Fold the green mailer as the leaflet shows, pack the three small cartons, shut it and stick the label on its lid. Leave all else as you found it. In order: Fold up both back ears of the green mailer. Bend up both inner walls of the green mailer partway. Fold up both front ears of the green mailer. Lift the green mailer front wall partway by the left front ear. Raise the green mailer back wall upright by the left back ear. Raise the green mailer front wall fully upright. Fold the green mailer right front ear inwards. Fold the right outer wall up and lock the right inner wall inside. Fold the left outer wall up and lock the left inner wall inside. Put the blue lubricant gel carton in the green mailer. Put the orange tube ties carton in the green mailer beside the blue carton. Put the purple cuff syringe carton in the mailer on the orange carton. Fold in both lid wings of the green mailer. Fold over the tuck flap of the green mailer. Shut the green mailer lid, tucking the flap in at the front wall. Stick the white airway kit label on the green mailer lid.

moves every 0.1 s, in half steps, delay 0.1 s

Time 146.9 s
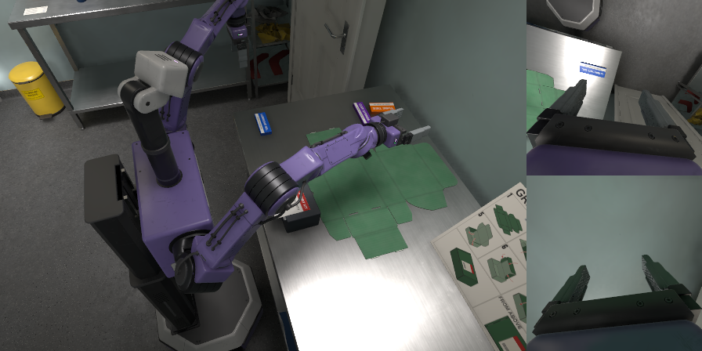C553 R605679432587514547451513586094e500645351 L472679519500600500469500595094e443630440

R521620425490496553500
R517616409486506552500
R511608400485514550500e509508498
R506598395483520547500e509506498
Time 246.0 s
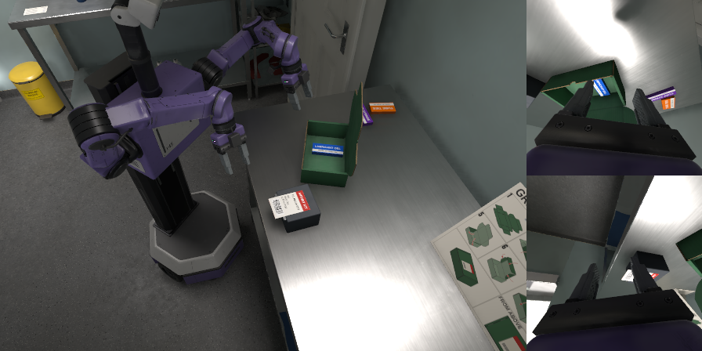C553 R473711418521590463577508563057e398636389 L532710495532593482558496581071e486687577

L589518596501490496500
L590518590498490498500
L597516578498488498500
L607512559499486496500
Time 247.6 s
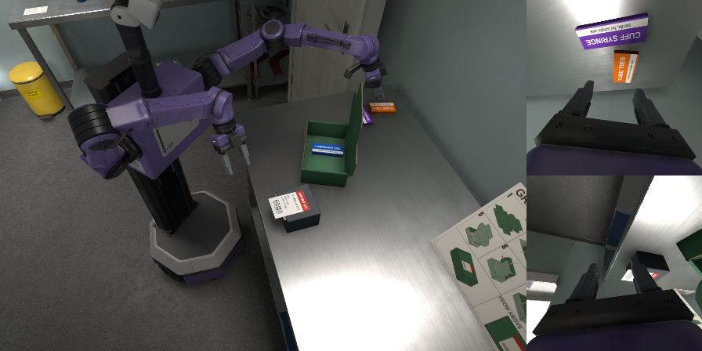C553 R473711418521590463577508563057e398636390 L609722519547588497511498599071e504676549

L516574518497486495500
hold
L502506498500498498500
hold
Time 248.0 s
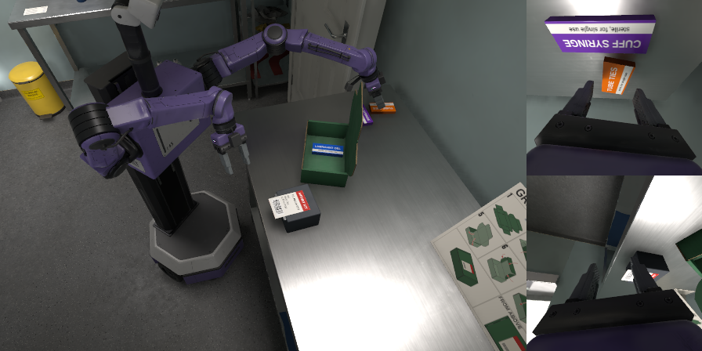C553 R474711418521590463577508563057e398636389 L612734522549587500501500600071e505680549

hold
L508520500
L518538500500498500500
L521544499
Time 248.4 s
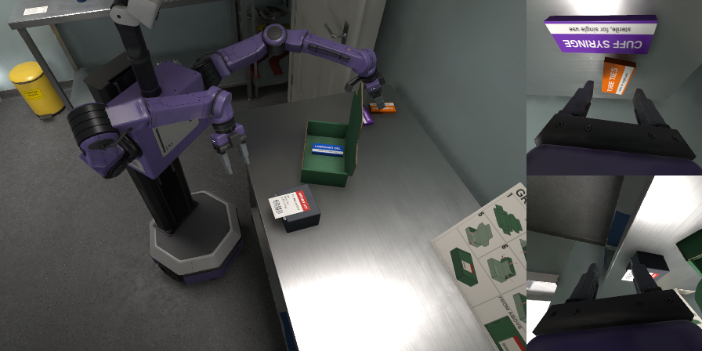C553 R473711418521590463577508563057e398636389 L612735522550587500501500600071e505680548

L517534498
L513528499
L512524501
L508516500
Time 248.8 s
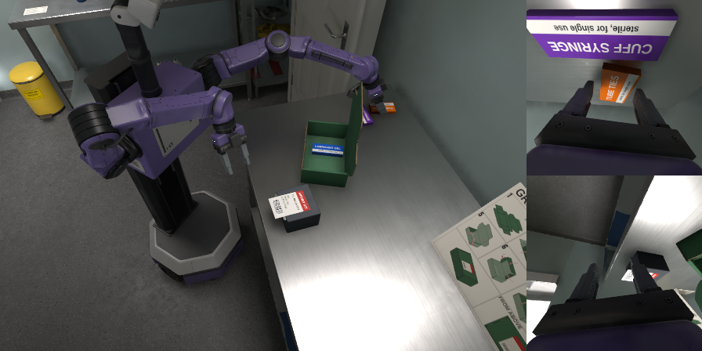C553 R473711418521590463577508563057e398636389 L616742522550587500500500600071e508683544

hold
hold
hold
hold
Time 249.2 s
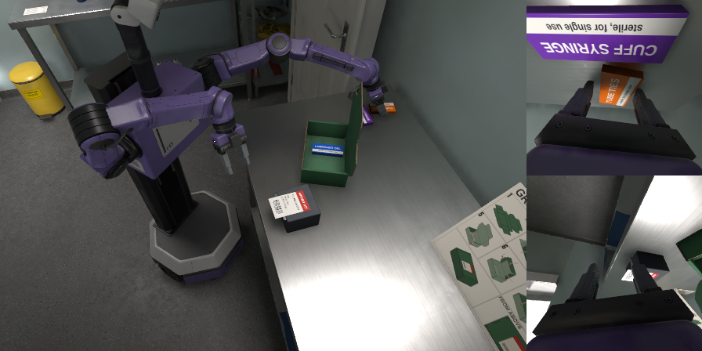C553 R473711418521590463577508563057e398636389 L617744522550587500500500600071e508685542

hold
L500500500500500500497
hold
L500500500500500500497
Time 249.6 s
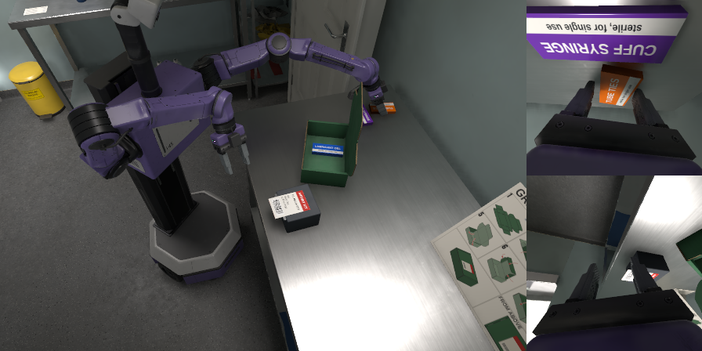C553 R473711418521590463577508563057e398636389 L617744522550587500500500600068e508685542

hold
L500500500500500500497
hold
L498500500500500500497
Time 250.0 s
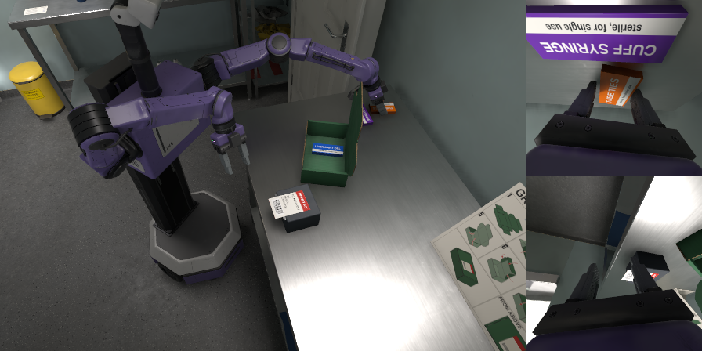C553 R473711418521590463577508563057e398636389 L617744522550587500500500600062e508685542

hold
L500498500500500500497
hold
L500500500500500500497
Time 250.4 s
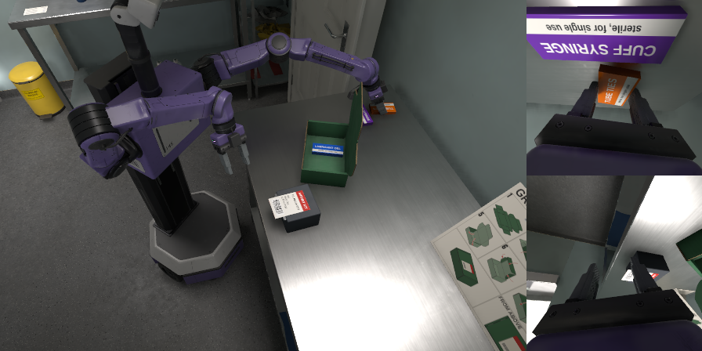C553 R473711418521590463577508563057e398636389 L617744522550587500500500600056e508685542

hold
L498500500500500500497
L500500500
L494476501e493492513
L482434500e486474527
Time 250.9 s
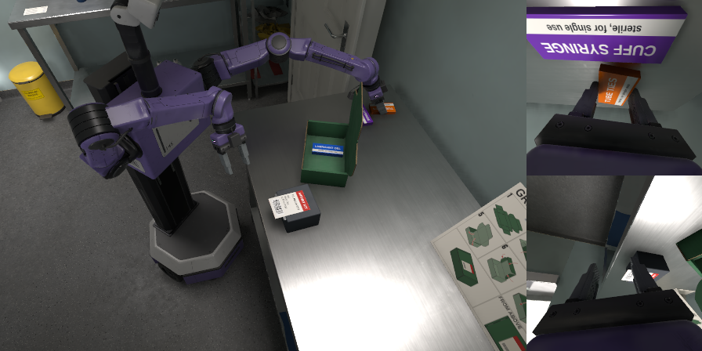C553 R473711418521590463577508563057e398636389 L616744522550587500500500600054e508685542

L471392500e477458538
L464374494500502500500
L460382477500506500500
L458408451500512500500
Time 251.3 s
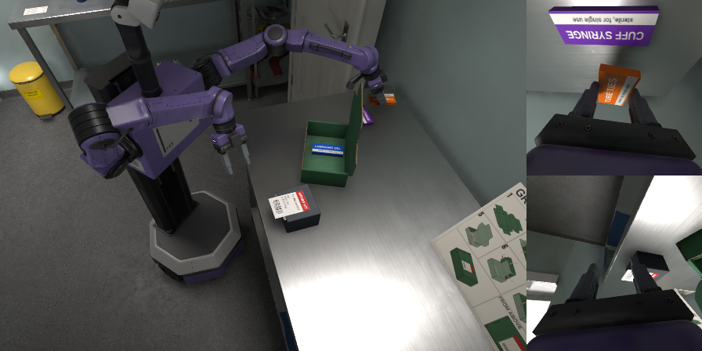C553 R473711418521590463577508563057e398635389 L612728522550586500500500600054e505679548

L438440447500512500500
L409470467500510502500
L382488496500508502500e446520602
L369496515
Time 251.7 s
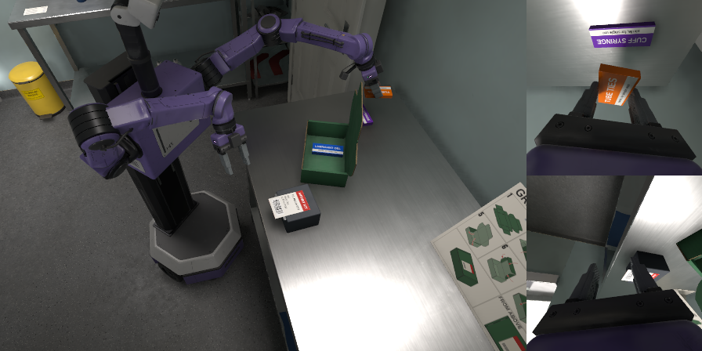C553 R474711417521590463577508563057e398635389 L601715514550586497507500600054e499673555

L368500521500504500500
L371502518500504500500
L371504507500504502500
L372502495502504502500
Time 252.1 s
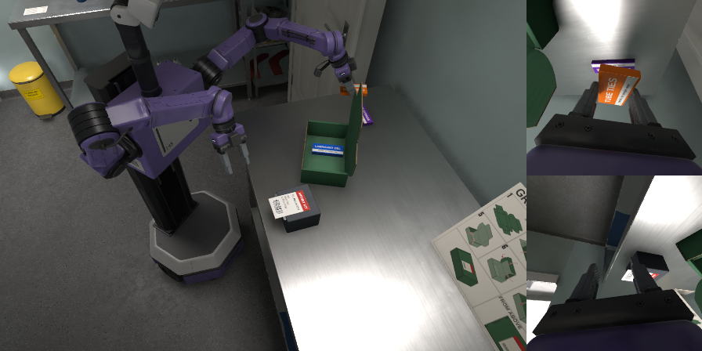C553 R473711418521590463577508563057e398636389 L578715517551586495510500600054e488684574

L386504468502504502500
L413506431502504502500
L444508397e524442477
L466510377e542412452
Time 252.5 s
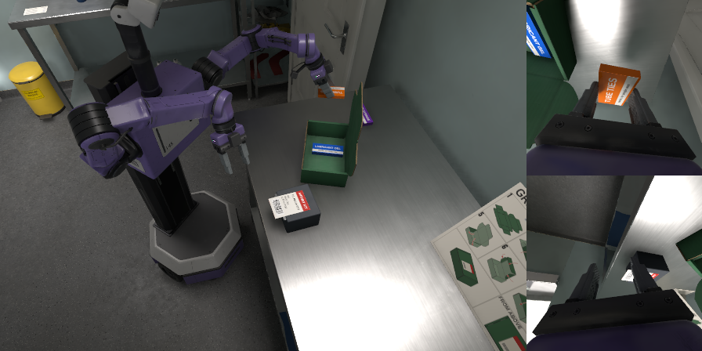C553 R473711418521590463577508563057e398636389 L557715512551586494512500599054e484696580

L479512368500504502500e548404433
L486510365
L487508368
L487508368
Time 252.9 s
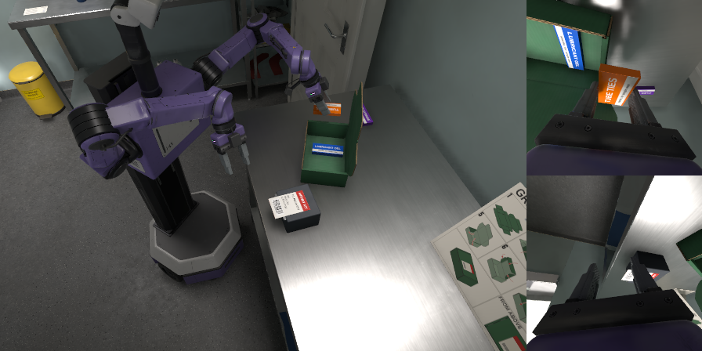C553 R473711418521590463577508563057e398636390 L552717489550586494514499599054e492679569

L487508368500504502500
L488508366
L488508366498504500500
L485508367e521470380
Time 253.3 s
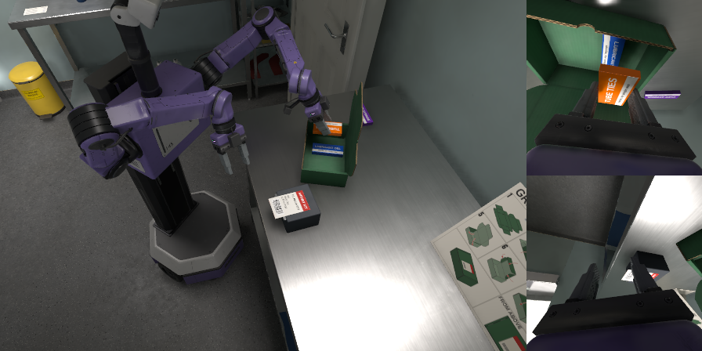C553 R473711418521590463577508563057e398636390 L550718466549587494515499599054e498664549

L488508393
L492504437498502500500
hold
L501500496
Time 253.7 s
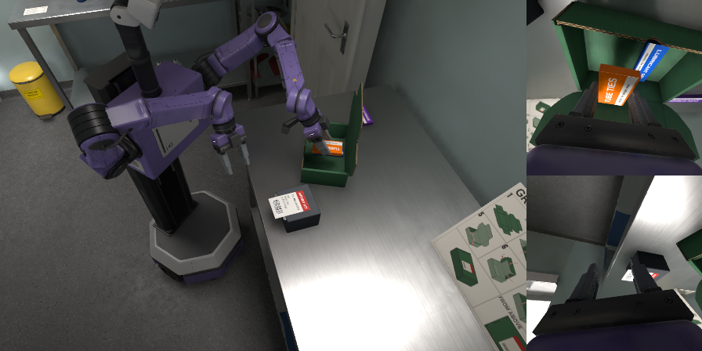C553 R473711417521590463577508563057e398636390 L548719446550587493516499599054e501660531

L500500500
hold
hold
hold
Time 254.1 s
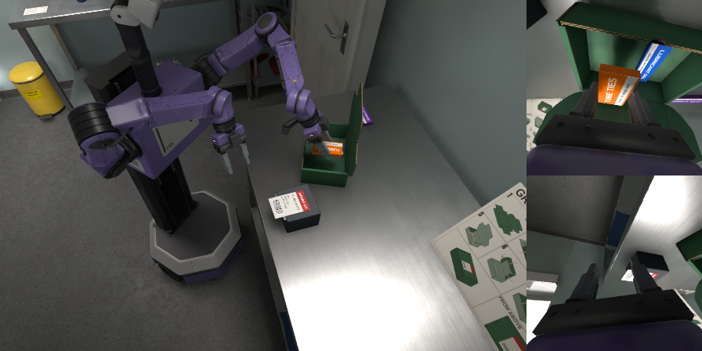C553 R473711418521590463577508563057e398636389 L548719445550586492516500599054e501660531

L500498500
hold
hold
hold
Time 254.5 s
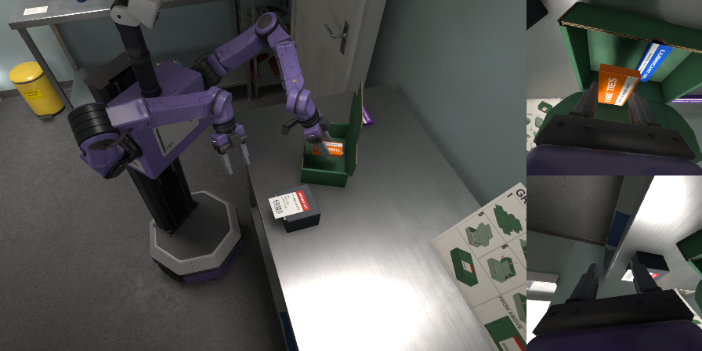C553 R473711418521590463577508563057e398636389 L548719445550586492516500599054e501660531

L502524498
L504548499
L506570499e514524491
L507574497e517528489
L506576499e517530489
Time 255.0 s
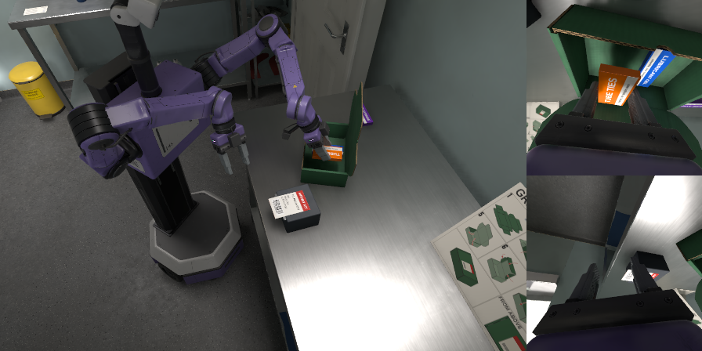C553 R473711418521590463577508563057e398636389 L549726445550586492516500599054e502662529

L506574499e515528489
L502560500e512524491
L500544500
L500522500
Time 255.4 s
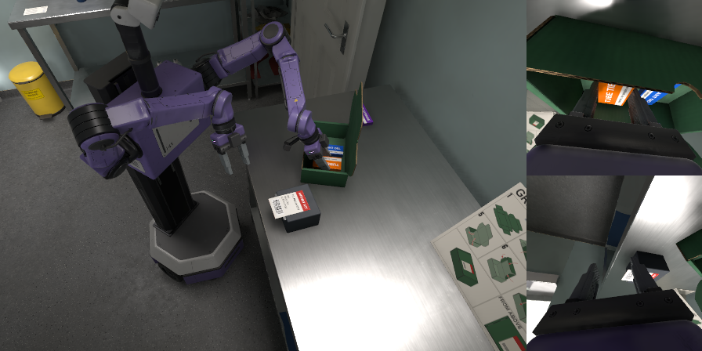C553 R473711418521590463577508563057e398636389 L550740445550586492516500599054e505667527

L500510500
hold
hold
L500454500500500500510
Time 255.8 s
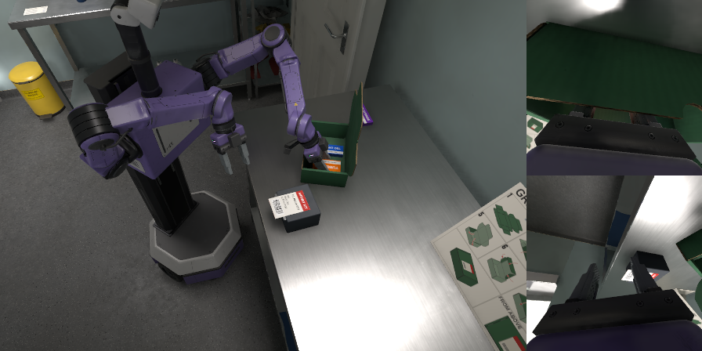C553 R473711418521590463577508563057e398636389 L550743445550586492516500599054e506668527

L500410500
L500378502e479462520
L497380512e480468526
L500406543502506502500e483486556
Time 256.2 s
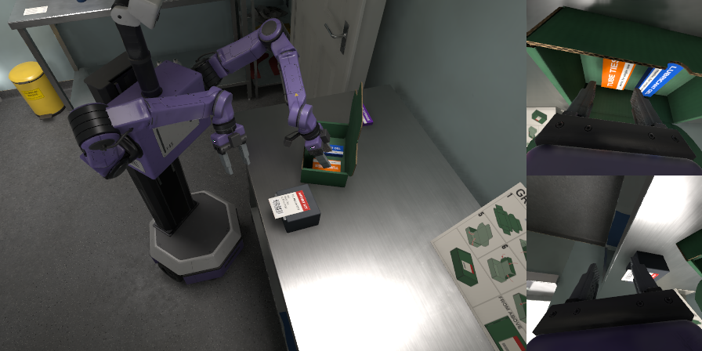C553 R473711418521590463577508563057e398636389 L550730445550586492516500599064e503663529

L505436577502514502500
L507470606503520503500
L505488620503522503500
L502498624503522503500
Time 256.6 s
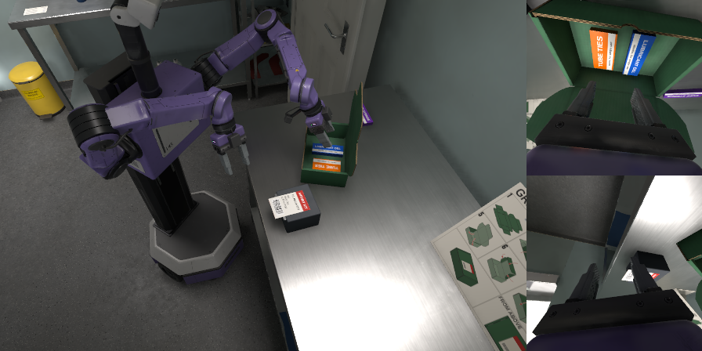C553 R473711418521590463577508563057e398636389 L551716456548587489524500597064e500663543

L503498622503522503500e467574618
L503500620503522503500e463586608
L505500622503522503500e457594597
L504500624503522503500
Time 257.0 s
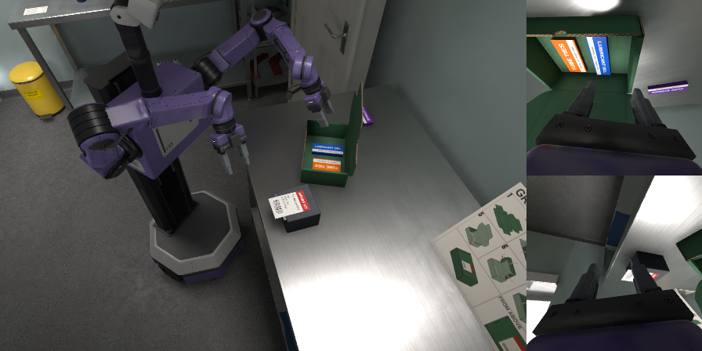C553 R473711418521590463577508563057e398636389 L551715479545588483537499593064e494675565

L504500624503522503500
L507500621503522503500
L512502618505526503500
L536508605507536504500
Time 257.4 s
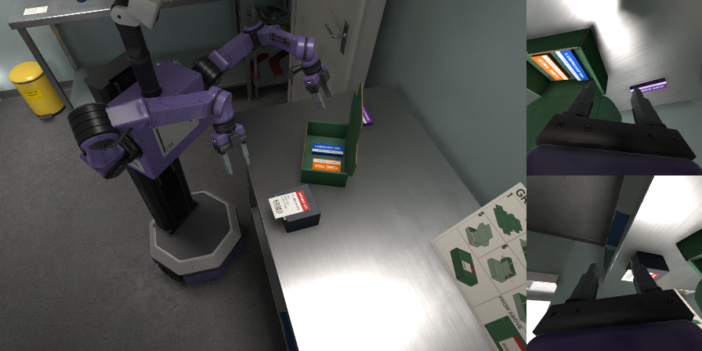C553 R473711418521590463577508563057e398636389 L552715501541589478550498586064e485693579

L560512586507546506500
L589518551507552506500
L605522518507556506500
L614522495509556506500
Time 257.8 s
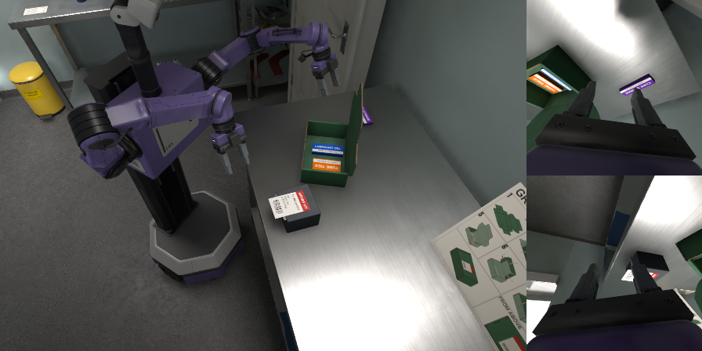C553 R473711418521590463577508563057e398636389 L561716518531591471572498570064e483698581

L616522486507556506500
L609524482505552503500
L603528482506548501500
L584550484504538501500
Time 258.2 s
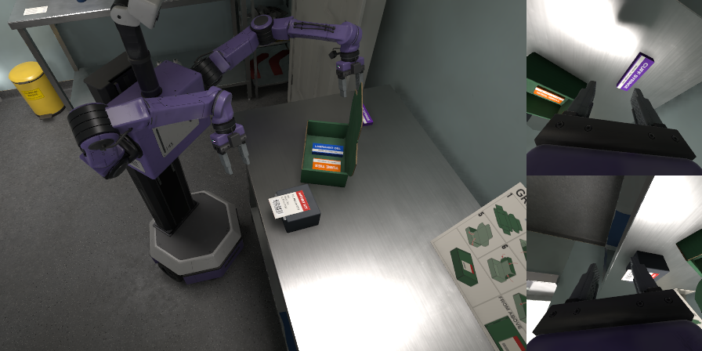C553 R473711418521590463577508563057e398636390 L582720516515593467592500540064e496680565

L563578486504528501500
L537580490502518500500
L517550496
L506518499
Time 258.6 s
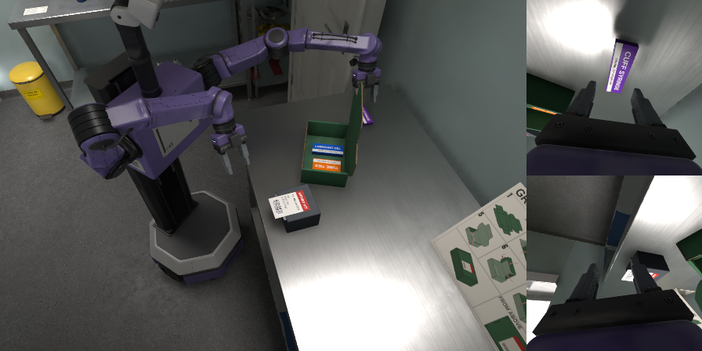C553 R474711418521590463577508563057e398636390 L594732514506594466598501520064e507683544

hold
hold
L500504498500500500493
L500520500
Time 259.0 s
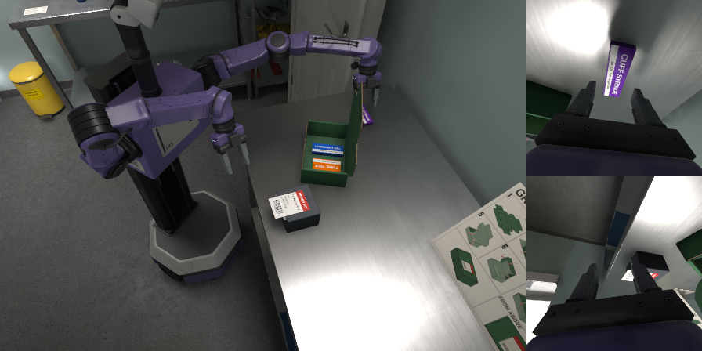C553 R473711418521590463577508563057e398636390 L595734514506594466598500519064e508684542

L500538502
L500550502
L500550500
L500536500
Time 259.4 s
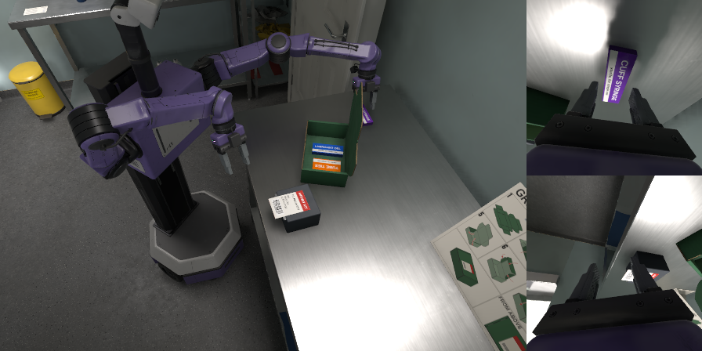C553 R473711418521590463577508563057e398636389 L595740514506594466598500519057e508686543

hold
hold
hold
hold
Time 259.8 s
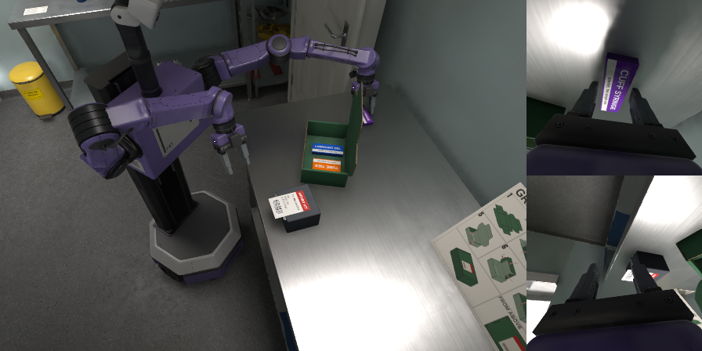C553 R473711418521590463577508563057e398636389 L595744514506594466598500519057e508687543

hold
L500500500500500500497
hold
L498500500500500500497
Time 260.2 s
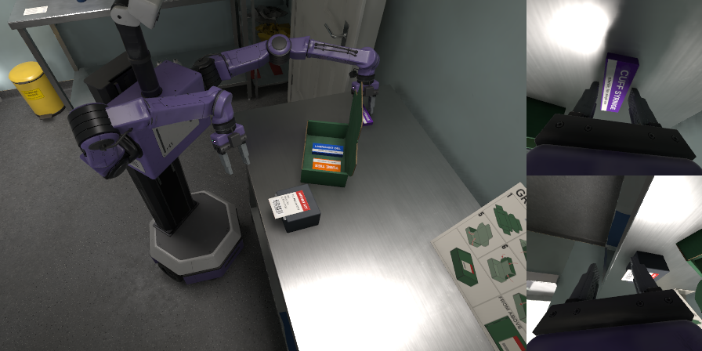C553 R473711418521590463577508563057e398636390 L595744514506594466598500519054e508687543

hold
L500500500500500500497
hold
L500498500500500500497
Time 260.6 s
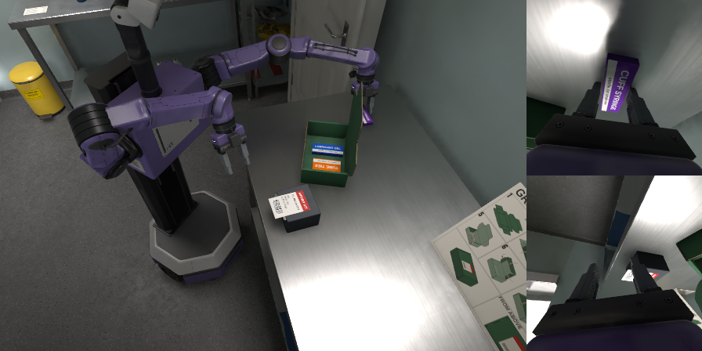C553 R473711418521590463577508563057e398636390 L595744514506594466598500519048e508687543

hold
L500498500500500498497
L500500500
L500500500500500500497
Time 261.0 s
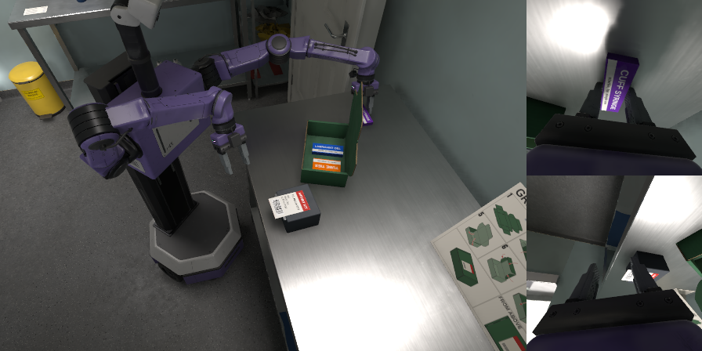C553 R473711418521590463577508563057e398636390 L595744514507594466598500519042e508687544

hold
L500500500500500500497
hold
L498476500
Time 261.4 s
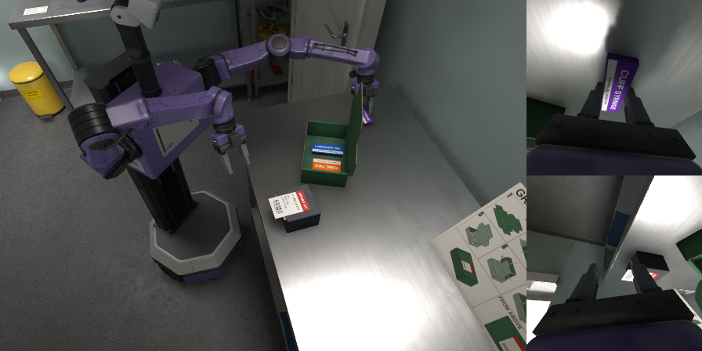C553 R473711418521590463577508563057e398636390 L595744514507594466598500519039e508687544

L498434500e500484498
L494394499500498500500
L487378501500494500500
L468390505500484500500
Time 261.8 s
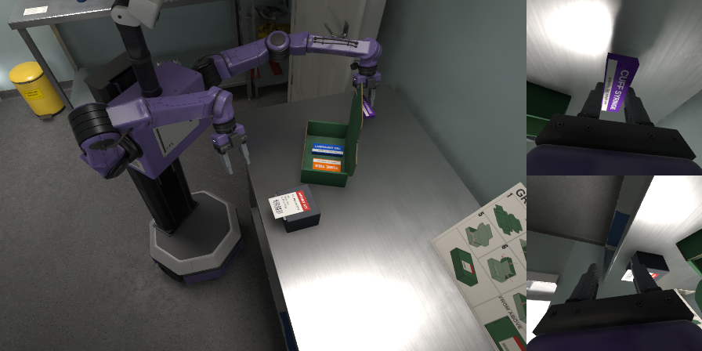C553 R474711418521590463577508563057e398636390 L595732514507594466598500520039e508684544

L444420510500472502500
L421446515500462502500
L401470518500452502500
L387486517500446500500
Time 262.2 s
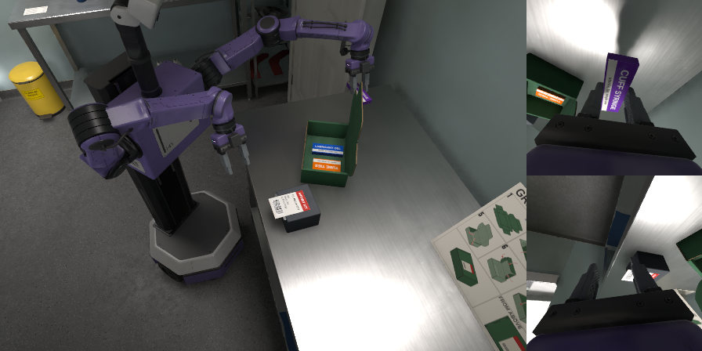C553 R473711418521590463577508563057e398636389 L584717516513594468593500538039e500677557

L380496512500442502500e431588605
L381498501500442502500e446602576
L391498481500442502500
L406500452500444502500
